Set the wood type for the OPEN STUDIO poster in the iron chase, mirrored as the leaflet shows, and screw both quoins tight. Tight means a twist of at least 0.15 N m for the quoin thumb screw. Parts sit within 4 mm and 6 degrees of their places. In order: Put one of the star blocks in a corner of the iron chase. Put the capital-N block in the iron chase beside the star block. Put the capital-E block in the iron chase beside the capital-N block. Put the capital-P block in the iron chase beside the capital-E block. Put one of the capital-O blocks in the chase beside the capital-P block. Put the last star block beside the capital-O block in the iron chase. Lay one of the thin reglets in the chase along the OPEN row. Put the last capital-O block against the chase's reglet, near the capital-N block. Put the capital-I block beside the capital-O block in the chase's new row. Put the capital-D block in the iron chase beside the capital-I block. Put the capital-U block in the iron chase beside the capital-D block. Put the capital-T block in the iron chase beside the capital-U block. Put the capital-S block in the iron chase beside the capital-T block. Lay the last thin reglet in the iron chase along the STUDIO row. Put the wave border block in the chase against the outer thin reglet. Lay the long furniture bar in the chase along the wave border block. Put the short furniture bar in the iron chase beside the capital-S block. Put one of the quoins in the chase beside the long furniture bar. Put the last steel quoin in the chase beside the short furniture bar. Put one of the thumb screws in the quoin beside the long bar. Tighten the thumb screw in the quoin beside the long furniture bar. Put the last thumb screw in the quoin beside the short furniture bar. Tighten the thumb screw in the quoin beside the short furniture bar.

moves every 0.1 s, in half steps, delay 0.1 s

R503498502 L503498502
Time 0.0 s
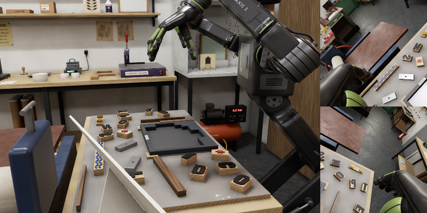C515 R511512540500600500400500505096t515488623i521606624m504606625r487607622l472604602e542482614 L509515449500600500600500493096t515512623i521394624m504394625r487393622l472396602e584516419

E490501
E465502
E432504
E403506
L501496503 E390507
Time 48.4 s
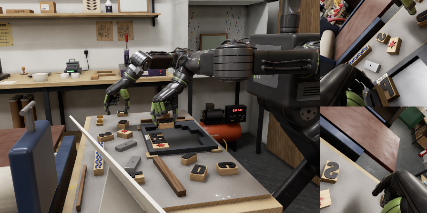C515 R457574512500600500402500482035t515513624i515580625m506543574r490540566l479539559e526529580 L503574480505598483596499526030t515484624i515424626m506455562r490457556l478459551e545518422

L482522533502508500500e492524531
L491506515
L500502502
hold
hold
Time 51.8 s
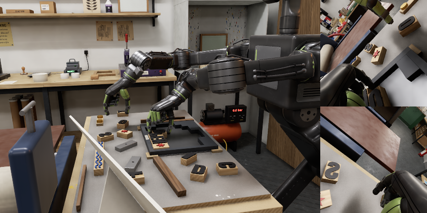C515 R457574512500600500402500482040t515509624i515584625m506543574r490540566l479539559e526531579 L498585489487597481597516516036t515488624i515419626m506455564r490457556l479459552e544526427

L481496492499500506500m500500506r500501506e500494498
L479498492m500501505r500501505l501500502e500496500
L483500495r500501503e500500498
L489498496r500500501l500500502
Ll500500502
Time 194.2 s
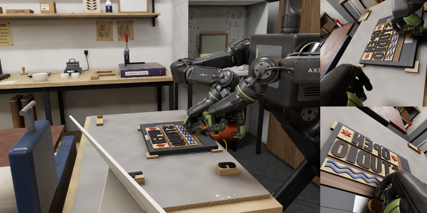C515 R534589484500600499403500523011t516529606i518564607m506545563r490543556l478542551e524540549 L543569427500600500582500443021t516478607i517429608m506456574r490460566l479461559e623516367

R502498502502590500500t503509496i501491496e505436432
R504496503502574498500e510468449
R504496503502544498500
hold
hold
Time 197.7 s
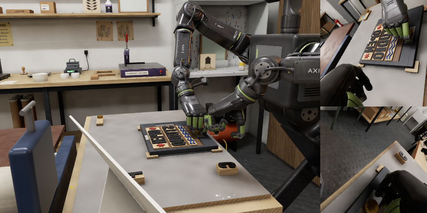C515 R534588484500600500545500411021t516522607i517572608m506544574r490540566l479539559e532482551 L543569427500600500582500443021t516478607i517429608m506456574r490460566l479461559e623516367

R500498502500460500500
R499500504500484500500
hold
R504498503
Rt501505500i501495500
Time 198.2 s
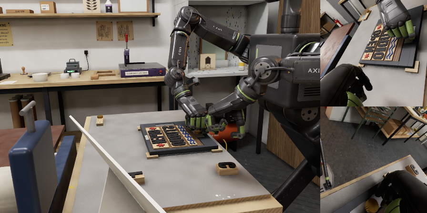C515 R534588484500600500565500424021t516522607i517572608m506544574r490540566l479539559e529486551 L543569427500600500582500443021t516478607i517429608m506456574r490460566l479461559e623516367

R502500502500502500500t501508500
R502504502t500504499i500497499m500500499r500500499l500500499e495510507
R502504502500502500500t500506499i500495500m499500500r500501500l500499500e494512511
Rt500499500r500500501e496508509
R502498502500504500500t500495500i501496500m500500501r500500501l500500501
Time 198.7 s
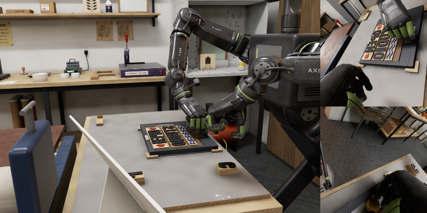C515 R534589484500600500564500423011t517529606i517566608m506544574r490540566l479539559e529488552 L543569427500600500582500443021t516478607i517429608m506456574r490460566l479461559e623516367

R502498502500508500500t500499499i500498499m501500500r500500499l500501500e498504510
R502498502500526502500t501505498i501495497m501500497r500500497l501501498e500500520
R502498502500550500500t501509497i501492496r500500497
R502498502498580500500m500500497r500500497l501500497
R502496500498602500500t501509497i501492497m500500497r500500497
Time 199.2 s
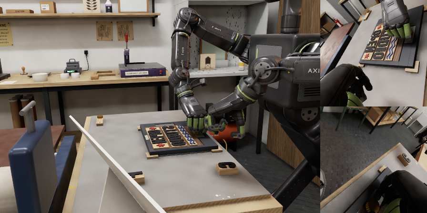C515 R534589484500600500540500408011t517528606i518563607m507543571r490540564l479540558e529487556 L543569427500600500582500443021t516478607i517429608m506456574r490460566l479461559e623516367

R504496501500612500500m500500497r500500497l500500498
R502496500500614500500m500500497r500500497l500500498e503494486
R502498500500612500500i502491496m500500497r500500497l500500498
R502500502502610500500
R502500500502610500500m500500497r500501498l500501498e478548455
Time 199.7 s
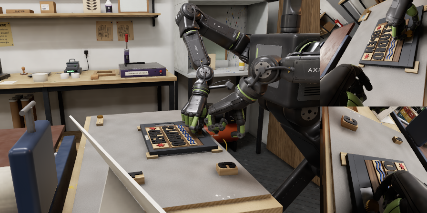C515 R534588484500600499451500413010t516528607i518563608m507544567r490540560l479540554e531483555 L543569427500600500582500443021t516478607i517429608m506456574r490460566l479461559e623516367

R502500498500608500500e472576454
R502500498500610500500e465606457
R502500500500614500500m500501498r500501498l500501498e476608445
R504500501500616498500
R504500499500618498500
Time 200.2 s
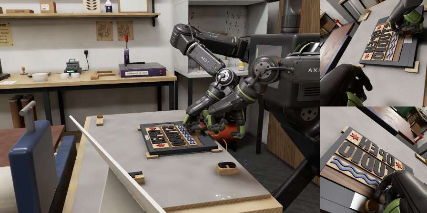C515 R533588485500600499400500508010t516529607i518563608m507544563r490541557l478541551e524503543 L543569427500600500582500443021t516478607i517429608m506456574r490460566l479461559e623516367

R504500499500606500500t502509495r499502499e504570448
R504500499500588500500e502580470
R504500499500560498500e501568486 Le500506498
R502500500500528498500
hold
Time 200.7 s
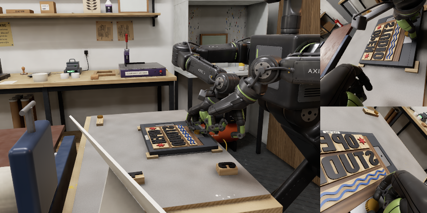C515 R534588485500600500435500576010t517529607i518564608m507545562r490543555l478541551e524521533 L543569427500600500582500443021t516478607i517429608m506456574r490460566l479461559e623517367

R502500500
hold
Rt500504498i500495498
Rt499500500i500499500
R502498500500496500500t500498500i500502500
R502496500500492500500t500495502i500504500
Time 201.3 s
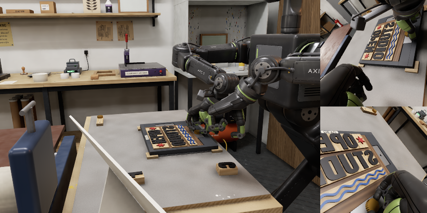C515 R534588485500600500435500576011t517529607i518564608m507545562r490543555l478541551e524522533 L543569427500600500582500443021t516478607i517429608m506456574r490460566l479461559e623517367

R502496502498476500500t500492501i500507499m500499503r500499502l500499501e499474504
R502496502498452500500t500495500i499507500m500499506r501496503l501497503e498454512
R499496504500426500500t500498498i499504500m500500506r500499505l501498505
R499498504500404500500i499501500m500500506r500499504
R500498502500392500500m499500506r500500506
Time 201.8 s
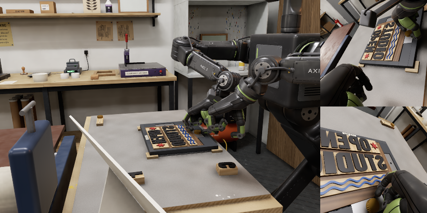C515 R534588484500600500413500549022t517522607i517572608m507544568r490540559l479539554e524515536 L543569427500600500582500443021t516478607i517429608m506456574r490460566l479461559e623516367

R500498502500386502500i500499500l500500502
R500498502500384502500r500500504e498466597
R502498502498386500500m500500501l500500502
R502498500498388500500e512466602
R500498500498388500500l501500502
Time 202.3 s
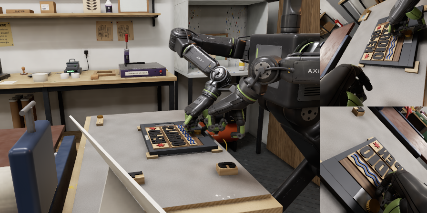C515 R534588484500600501414500449021t517522606i517571608m506544574r490540566l478539558e523506559 L543569427500600500582500443021t516478607i517429608m506456574r490460566l479461559e623517367

R500496500498396500500e523444543
R500496500498410500500
R500496498498422500500e528406448
R498496500498436500500
R498496502498458500500
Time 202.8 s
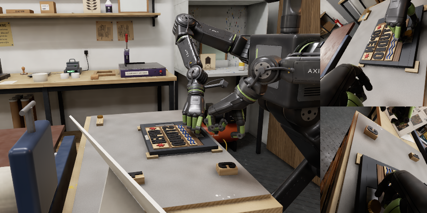C515 R534588484499600501481500402021t517522606i517571608m506543574r490540566l479539559e529489564 L543569427500600500582500443021t516478607i517429608m506456574r490460566l479461559e623517367

R500496500498474500500
R500496502500482500500e506490481
R499498504500482500500
R501500504500482498500
R502500502500482498500
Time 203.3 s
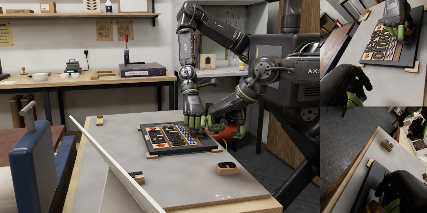C515 R534588484499600499515500401021t517522606i517571608m506543574r490540566l479539559e532481555 L543569427500600500582500443021t516478607i517429608m506456574r490460566l479461559e623517367

R502498500500482500500e499502492
R502498500500482502500
R502498502500482502500e496506497
R502498502500482500500
R500498502500482500500
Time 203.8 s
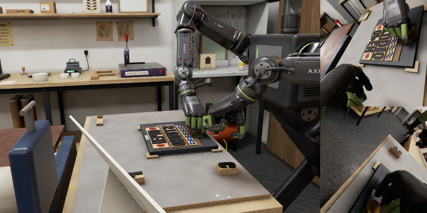C515 R534588484500600500532500405021t517522606i517571608m506543574r490540566l479539559e532481553 L543569427500600500582500443021t516478607i517429608m506456574r490460566l479461559e623517367

R502498502500478500500e494510497
R502498502500462500500e488522500
R502498502500448500500e484532499
R500498502500460500500
hold
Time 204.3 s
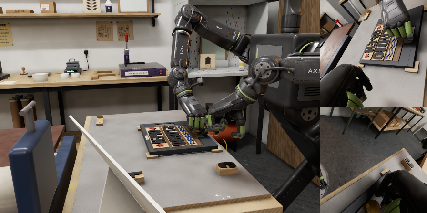C515 R534588484500600500555500416021t517522606i517571608m506543574r490540566l479539559e530485552 L543569427500600500582500443021t516478607i517429608m506456574r490460566l479461559e623517367

hold
R504498503500500500500
Rt500504500i500495500
R502500502t500508501i500496500e497506504
R502502500500502500500t500503500i501497499m500500499r500500499l500500499e495510505
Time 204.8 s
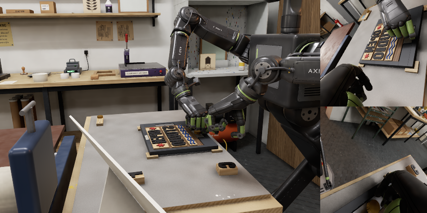C515 R534588484500600500565500424021t517522606i517571608m506543574r490540566l479539559e529487552 L543569427500600500582500443021t516478607i517429608m506456574r490460566l479461559e623517367

Rt501506500i501495500m501500500r500499500l500500501e497506507
R502498500500502500500t500506499m500500501r500499500
R502498502500504500500t499496500i500496501m500500501r500500501l500500501e497506507
R504500501500508500500t500498499i500499499r500501500e498504512
R502500502500522500500t500503498i500496497m500500498r500501498l500500498e499504516
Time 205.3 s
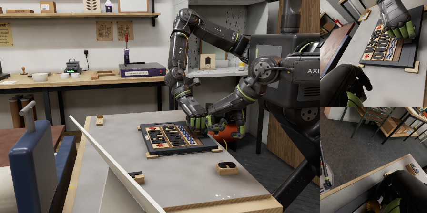C515 R534588484500600500563500423011t517528607i518564608m506543574r490540566l479539560e528488553 L543569427500600500582500443021t516478607i517429608m506456574r490460566l479461559e623517367

R500498502500542500500t501508497i501493496m500500497r500500497l501500497
R502496502500568500500t501508497i501492497m500500497r500500497
R502498500500590500500t501509497i502491497m500500497r500500497l501501497
R502498500498602502500i502490496m500500497r500500497
R502498500498604502500m500500497r500500497l500500498e514474478
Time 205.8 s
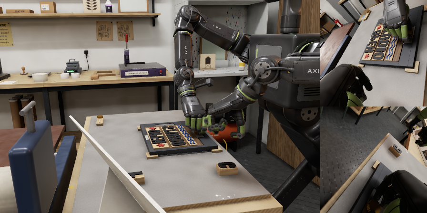C515 R534588484501600500519500402011t517528606i518563607m506543571r490540563l479539557e531483556 L543569427500600500582500443021t516478607i517429608m506456574r490460566l479461559e623517367

R500498500500602500500m500500497r500500497l500500498e499502484
R500498500500602500500e478540498
R502500502500602500500m500500497r500501497l500501498e463578503
R503500505500602500500e456606496
R503500505502602498500m500500497l500501498e459626480
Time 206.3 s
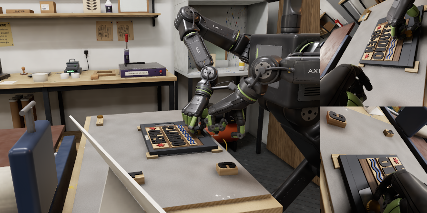C515 R534588484500600499437499422010t517528607i518563608m506543567r490540559l479540554e528489555 L543569427500600500582500443021t516478607i517429608m506456574r490460566l479461559e623517367

R503500505502604498500m500501498r499501499e475614451
R504500503500604498500
R504500503500602500500e503542421
R504500501500602500500m500501499r500501499l500501499e508528424
R504500501502600500500
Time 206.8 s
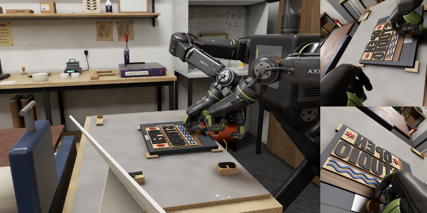C515 R534588485500600499401500516010t518529607i518563608m506544563r490542557l478541551e523512542 L543569427500600500582500443021t516478607i517429608m506456574r490460566l479461559e623517367

R504500501500586500500
R504500501500568500500e504554480
R504500501500540500500
R502500502500514500500
hold
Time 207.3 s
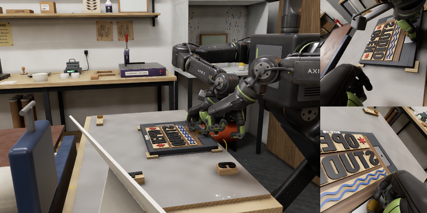C515 R534588485500600500434500575011t518529607i518563608m506545562r490543556l478542551e524522533 L543569427500600500582500443021t516478607i517429608m506456574r490460566l479461559e623517367

hold
Rt500505498i501494498
R502500502500498500500t500501500i500499500
R502498502500494500500t500498500i500502500
R502496502500486500500t499496500i499504500e500476502
R502496502498464500500t499492501i499508500m500499502r500499502l500499501e499460506
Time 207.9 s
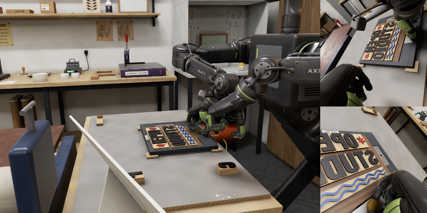C515 R534588485500600500434500575012t518528607i518564608m506545562r490543556l478542551e524522533 L543569427500600500582500443021t516478607i517429608m506456574r490460566l479461559e623517367

R502496502498440500500t499494500i499507499m500498507r500499504l500498504
R500496502500414500500t499498499i499504499m500498507l501497504
R498498502500394500500t500501499m500499507r500499506l501499505
R498498502500386502500m500500505
R500498502500386502500r500499505l500500503
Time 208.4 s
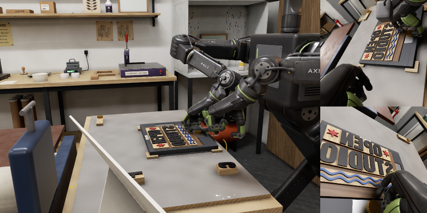C515 R534588485500600500402500521021t517522607i517572607m506543570r490541561l478539555e523513541 L543569427500600500582500443021t516478607i517429608m506456574r490460566l479461559e623516367

R502498502500386500500i500499500m500501502r500500502e501466604
R502498500498386500500r500500502l500500502e512464602
R500496500498388500500
R500496500498390500500e520452565
R500496500498402500500
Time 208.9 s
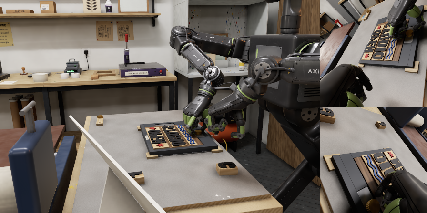C515 R534588484500600501434501425020t517522607i517571607m506544574r490540566l478539559e524503566 L543569427500600500582500443021t516478607i517429608m506456574r490460566l479461559e623517367

R500496498498416500500e524416472
R500498498498426498500
R498496500498448500500
R498494500498470500500
R500496500498480500500e509482471
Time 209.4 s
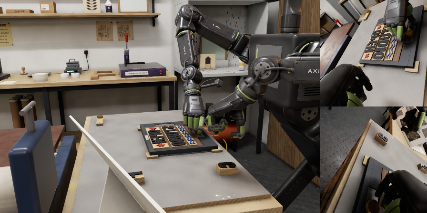C515 R534588484499600500502500400020t517523607i517571607m506544574r490540566l478539559e531483558 L543569427500600500582500443021t516478607i517429608m506456574r490460566l479461559e623517367

R500498502500484500500e502498490
R501500504500484500500
R501498504500484500500
R502498502500484500500
R502498500500482500500e498502491
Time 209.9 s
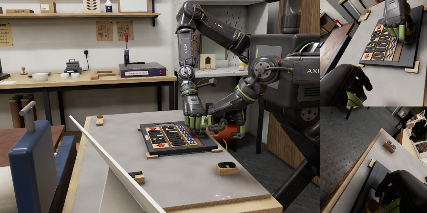C515 R534588484500600500519500402020t517523607i517571607m506544574r490540566l478539559e532481554 L543569427500600500582500443021t516478607i517429608m506456574r490460566l479461559e623517367

R502498500500482500500
R500498502500484500500
R501500504500484500500
R502498502500482500500e499506496
R502498500500482500500
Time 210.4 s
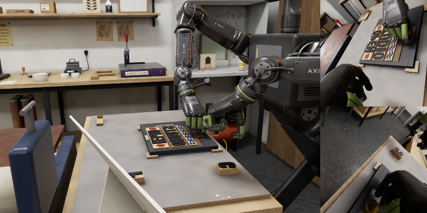C515 R534588484500600500534500406020t517523607i517571607m506544574r490540566l478539559e532481552 L543569427500600500582500443021t516478607i517429608m506456574r490460566l479461559e623516367

R502498500500472500500e493514497
R504498501500450500500e484526497
R501498504500452500500
R499498504500476500500e492516499
hold
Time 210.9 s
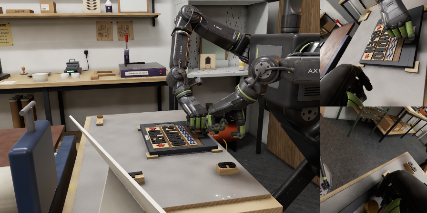C515 R534588484500600500563500422020t517523607i517571607m506544574r490540566l478539559e530485551 L543569427500600500582500443021t516478607i517429608m506456574r490460566l479461559e623517367

R502498502500500500500
hold
hold
R502502502t500511500i501489501
R502504502500502500500t500502499i500498499e495510505
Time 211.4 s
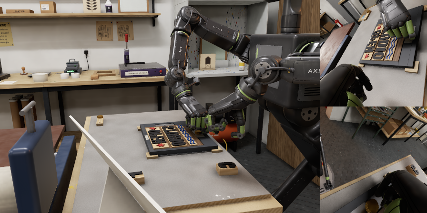C515 R534588484500600500565500424020t517523607i517571607m506544574r490540566l478539559e529486551 L543569427500600500582500443021t516478607i517429608m506456574r490460566l479461559e623517367

Rt500502500i500497500
R502500502498504500500i500498499
R502498502t500502499i501493499m500500498r500500498l501500499
R502498502500508500500t501505497i502490496m500500497r500500497l501500497
R502498502500524500500t501506497i502491496m500500497r500500497
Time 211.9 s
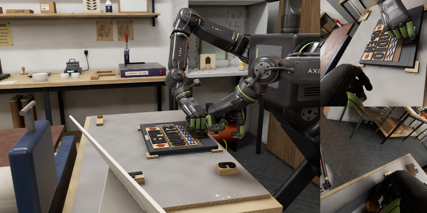C515 R534589484500600500563500423013t517527607i517565608m506544574r490540566l478539559e529488553 L543569427500600500582500443021t516478607i517429608m506456574r490460566l479461559e623517367

R500498502500546500500t501508497i502490496m500500497r500500497l501500497
R502498502500572500500m500500497r500500497
R502498502500592500500m500500497r500500497l500500498
R502498502500600500500m500500497r500500497l500500498
R502498500498602500500i501489495m500500497l500500498e501498504
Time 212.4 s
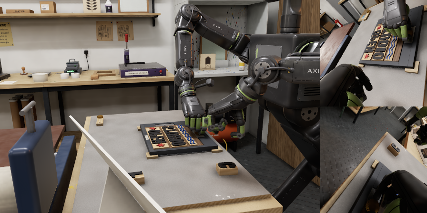C515 R534588484500600500517500401010t517529606i518563608m506544568r490540561l479540555e531483556 L543569427500600500582500443021t516478607i517429608m506456574r490460566l479461559e623517367

R502498500500604502500m500500497r500501497l500501498e489522502
R502500502500602500500e479542494
R502500500500602500500m500501498l500501499e471566482
R502500500500602500500m500501498r499501499l500501499e461598482
R506500503500602498500e465618469
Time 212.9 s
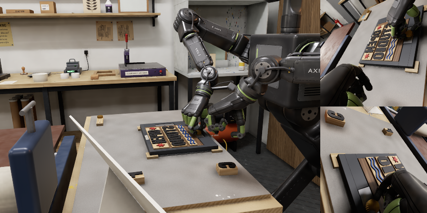C515 R533588484500600499429499430010t517529607i518563608m506544564r490541557l479541552e528490556 L543569427500600500582500443021t516478607i517429608m506456574r490460566l479461559e623517367

R504500503500604498500
R504500501502604500500r500502499
R504500499502604500500
R504500499500602500500e510534425
R504500499500600500500
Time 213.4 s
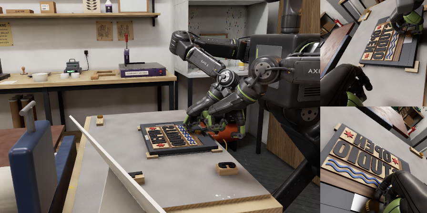C515 R534588485500600500402500517011t517529607i518563608m506545563r490543556l478541551e523511541 L543569427500600500582500443021t516478607i517429608m506456574r490460566l479461559e623517367

R504500499500586500500e505550462
R504500499498568500500e501564486
R502500500498538500500e501550496
R502500500500514500500
hold
